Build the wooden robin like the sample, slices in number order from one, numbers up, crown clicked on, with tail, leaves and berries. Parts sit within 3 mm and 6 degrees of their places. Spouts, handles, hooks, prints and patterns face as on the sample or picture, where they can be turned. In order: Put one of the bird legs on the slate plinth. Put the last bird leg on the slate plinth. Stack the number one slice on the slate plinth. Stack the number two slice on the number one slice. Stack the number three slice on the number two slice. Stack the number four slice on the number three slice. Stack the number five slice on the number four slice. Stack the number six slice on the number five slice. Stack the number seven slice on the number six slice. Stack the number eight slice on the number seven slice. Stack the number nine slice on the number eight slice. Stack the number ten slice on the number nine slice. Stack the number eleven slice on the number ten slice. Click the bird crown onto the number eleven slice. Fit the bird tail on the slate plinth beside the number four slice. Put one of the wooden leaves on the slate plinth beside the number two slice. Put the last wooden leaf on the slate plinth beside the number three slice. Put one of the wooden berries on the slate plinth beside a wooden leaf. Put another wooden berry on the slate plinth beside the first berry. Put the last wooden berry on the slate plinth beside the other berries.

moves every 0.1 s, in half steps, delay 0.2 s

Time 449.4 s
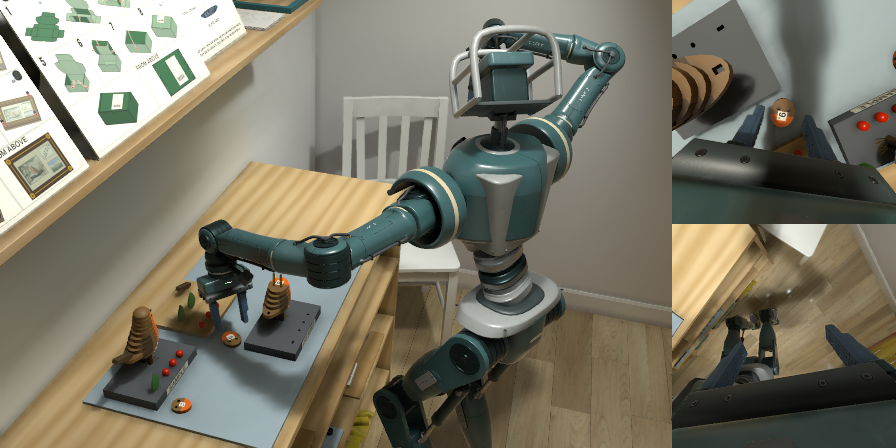C532 R606702724500600500574500567110e678661713 L443769567511598483416500445054e497700533

L500504500
hold
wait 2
L500518500499498502500
L498536499499496502500
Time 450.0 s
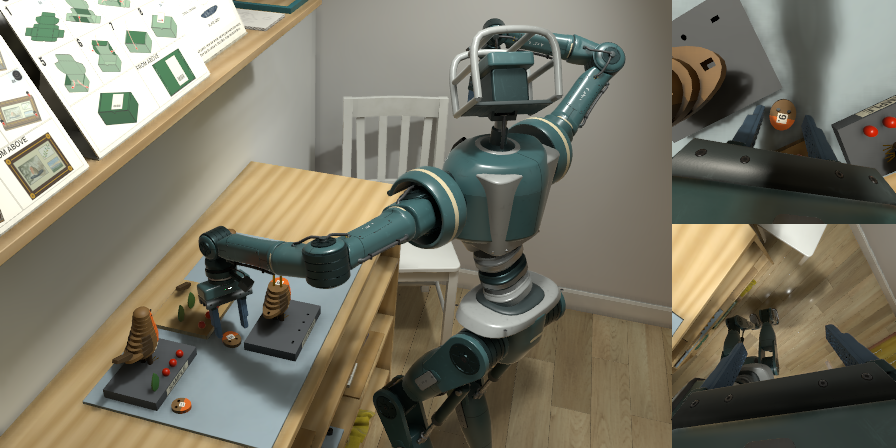C532 R606702724501600500574500567110e678661713 L443772567511598484417500445054e496701533

L499538502
L500528500
L500514500
hold
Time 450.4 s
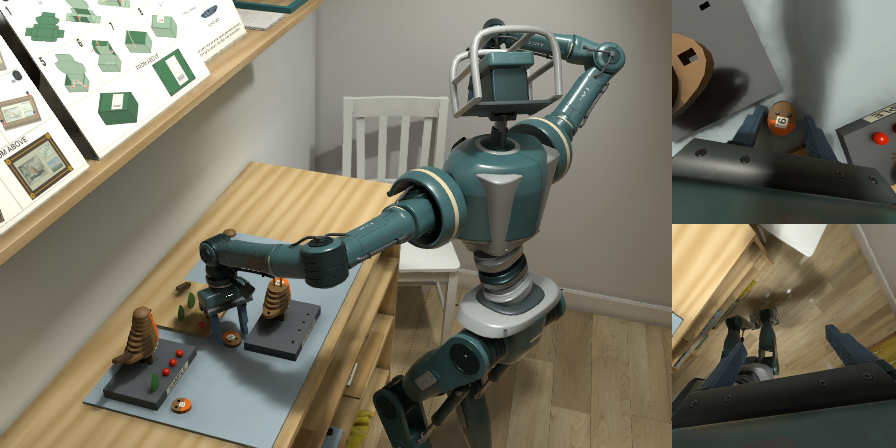C532 R606702724501600500574500567110e678661713 L442777567510598484418499443054e495701534

hold
L500500500
hold
hold
L500500500498500499480
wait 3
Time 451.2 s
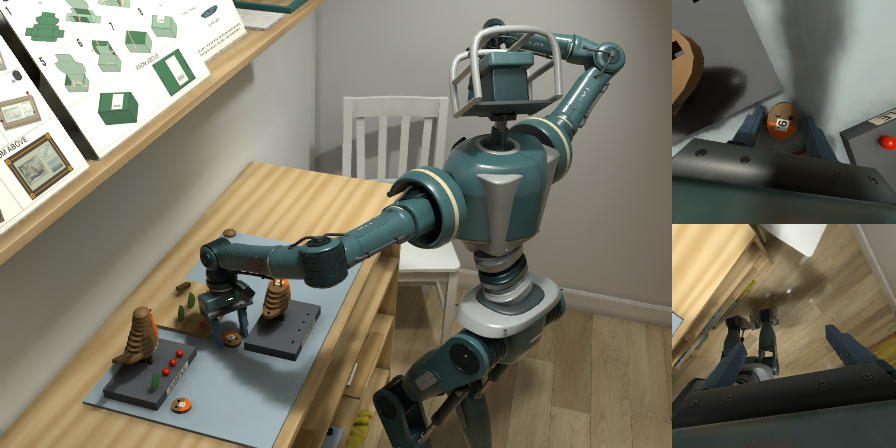C532 R606702724501600500574500567110e678661713 L442779567511598483418499443052e494702535

hold
hold
hold
L500500500500500500490
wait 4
L500482500
L500458500
L500432500
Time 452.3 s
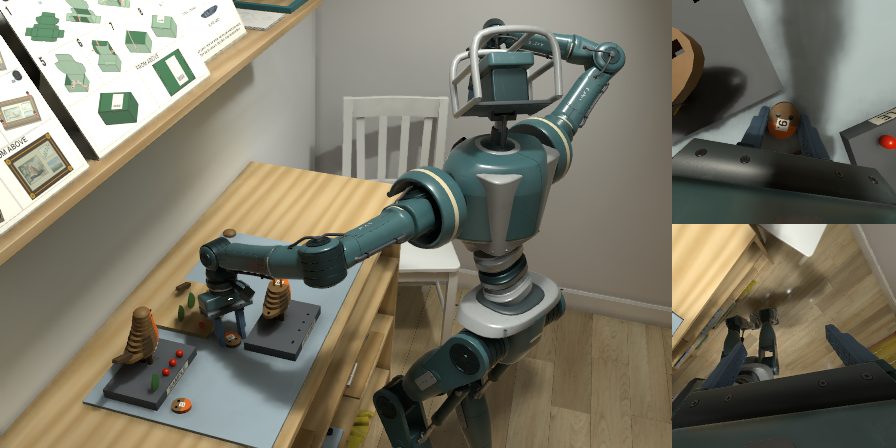C532 R606702724501600500574500567110e678661713 L442779567511598483418499443041e494702535

L502414501502502501500
L507406504500516500500e517496485
L515408510500534500500e512504489
L528414516498548499500e515498488
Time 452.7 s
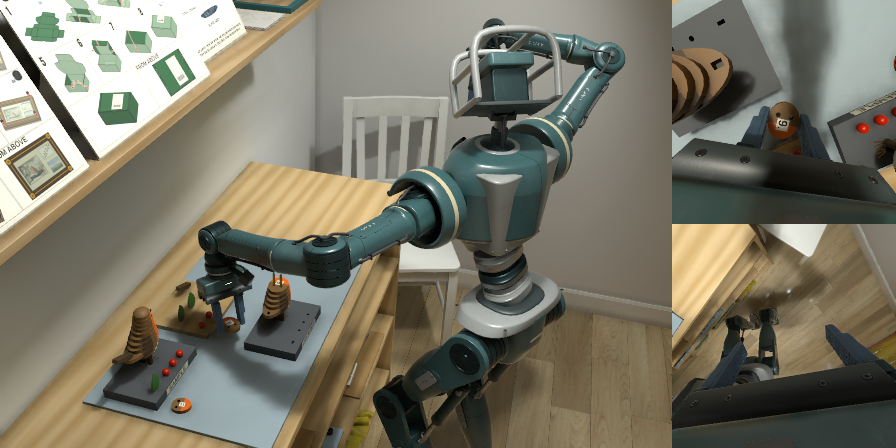C532 R606702724501600500574500567110e678661713 L443763567510598483417499445041e498700532

L539424524498556499500
L551434532498560499500
L556442535500560500500
L562452537501560498500e519480489
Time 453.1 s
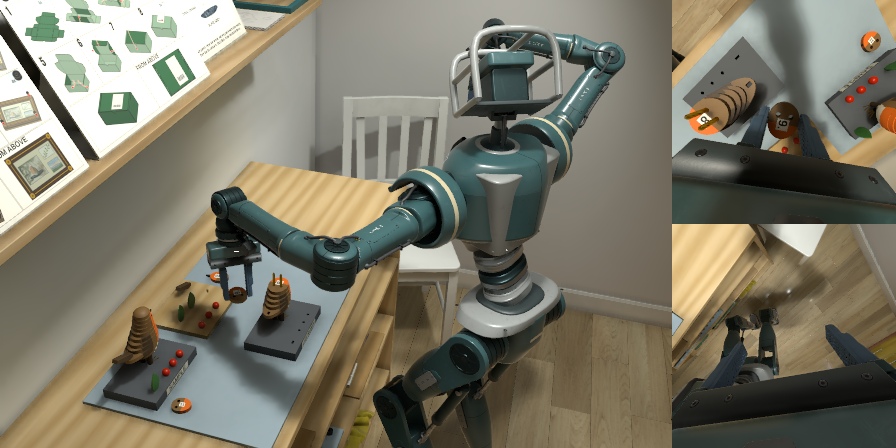C532 R606702724501600500574500567110e678661713 L448747570504598480404498473041e500699530

L564462538501556498500e520468492
L559480534498544499500e520464492
L548498529500528500500e514472497
L528512519501514498500e508482498
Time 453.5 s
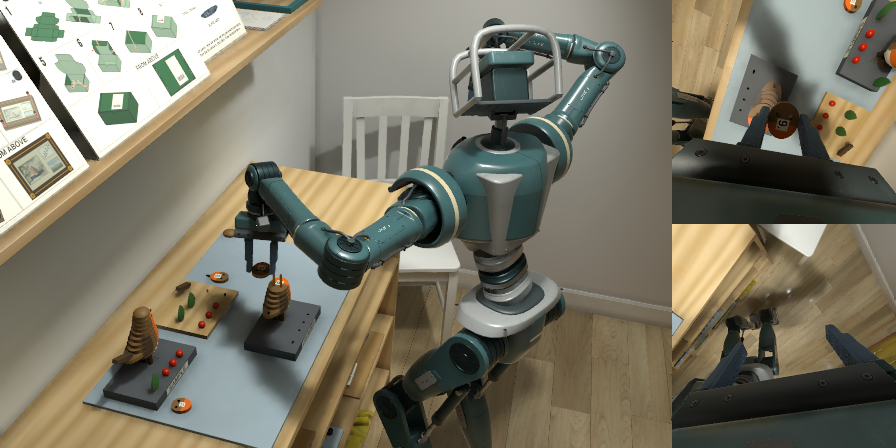C532 R606702724501600500574500567110e678661713 L461736578494598480401498517041e505695527

L512516508e506488499
L503512502e503492499
hold
hold
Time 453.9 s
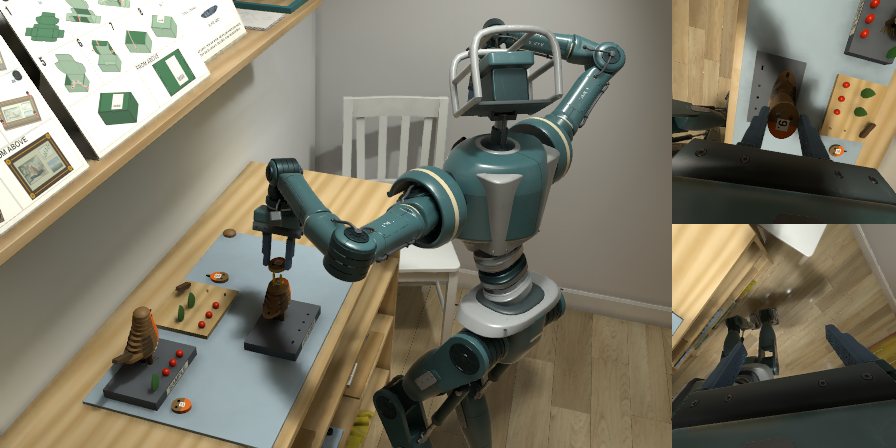C532 R606702724501600500574500567110e678661713 L468738582492598480405498531041e507691527

hold
hold
L498512499
L498526499
L500538500
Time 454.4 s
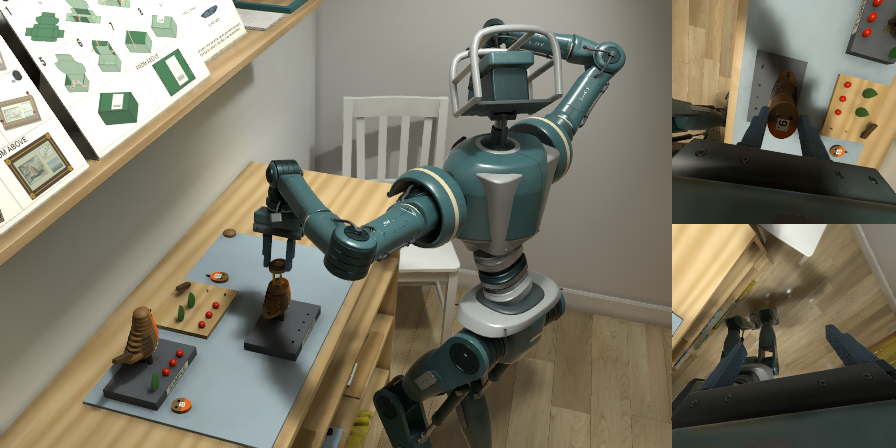C532 R606702724501600500574500567110e678661713 L468738582492598480405498530041e507690527

L501544498
L500540500
L500530500
L500516500
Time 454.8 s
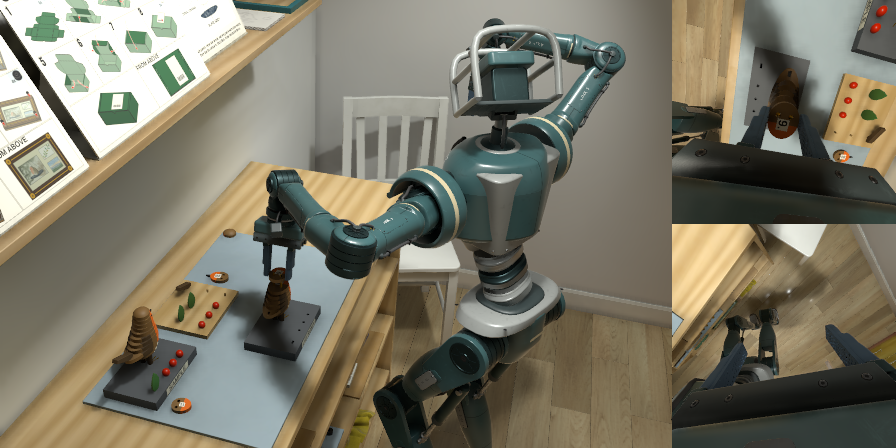C532 R606702724501600500574500567110e678661713 L468746582492598480405498530041e507690527

hold
hold
L500502500500500500510
L500502500500500500509
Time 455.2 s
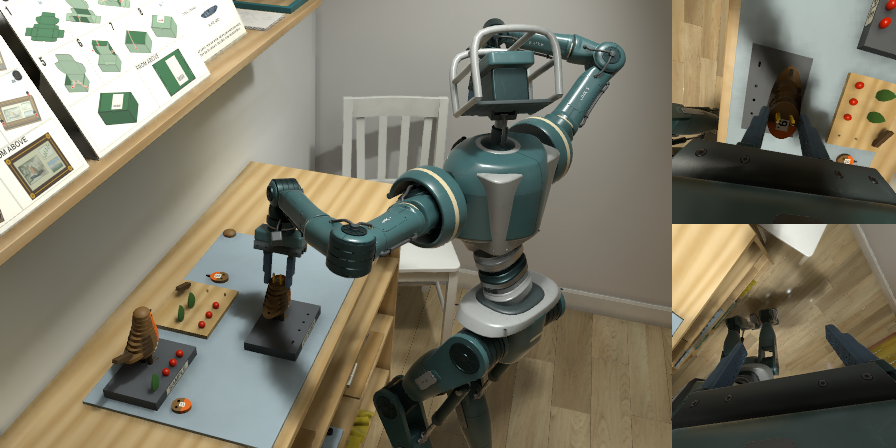C532 R606702724500600500574500567110e678661713 L468749582492598480405498530041e507689527

hold
hold
hold
hold
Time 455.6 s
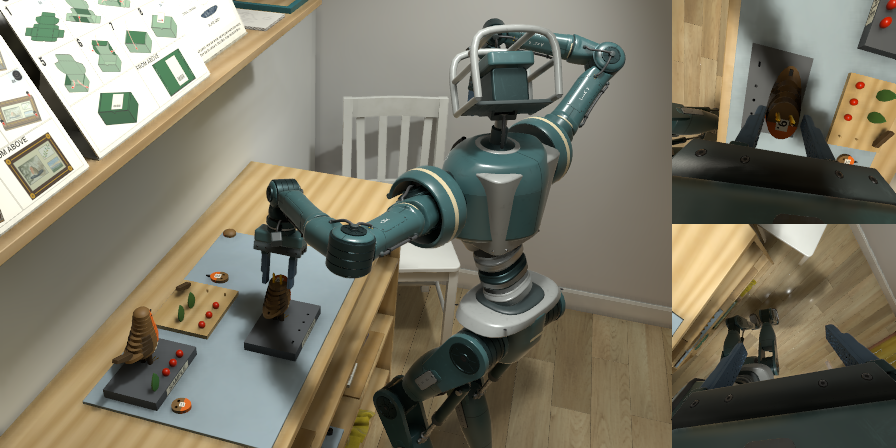C532 R606702724501600500574500567110e678661713 L468750582492598480405498530050e507689527

L499474502500500500503
L495448504501504498500
L482430519504520498500
L466428537504536498500
L445450562507550497500
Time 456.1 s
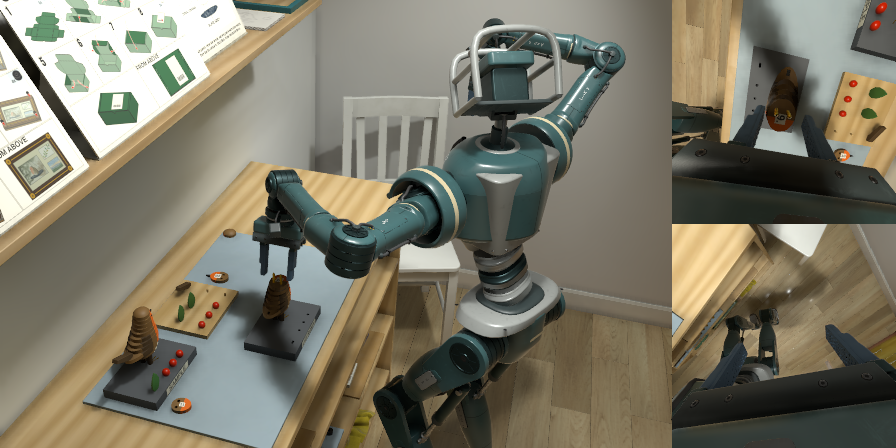C532 R606702724500600500574500567110e678661713 L467740584491598482407498536053e506690527

L428480579508560496500
L422512588507566493500
L424532586507566493500
L429548582506566492500
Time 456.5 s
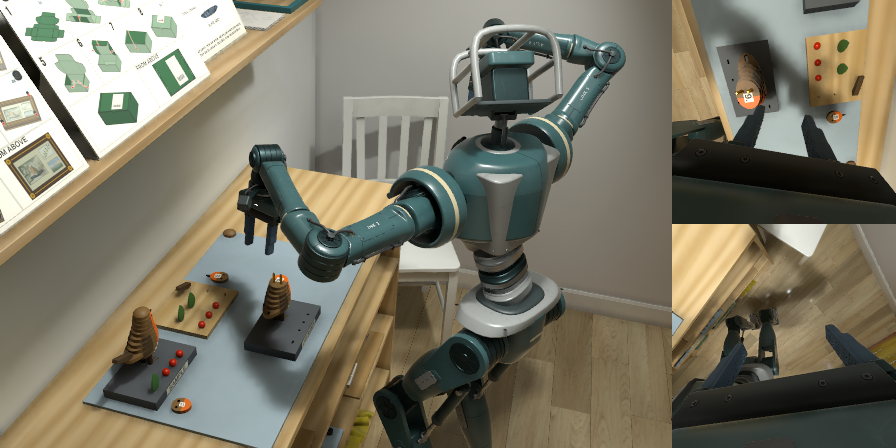C532 R606702724501600500574500567110e678661713 L453734599489599491430498571053e490701539

L431558579504566493500
L436570575504566493500
L439578570503566492500
L447586561503566492500
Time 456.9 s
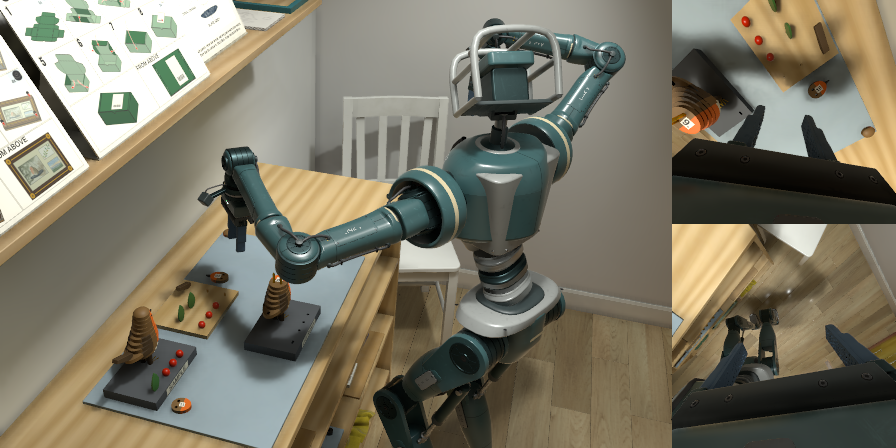C532 R606702724500600500574500567110e678661713 L438746616493600499471499596053e479713555

L456590552502560494500
L470586535501542496500
L481574521499526497500
L490554508
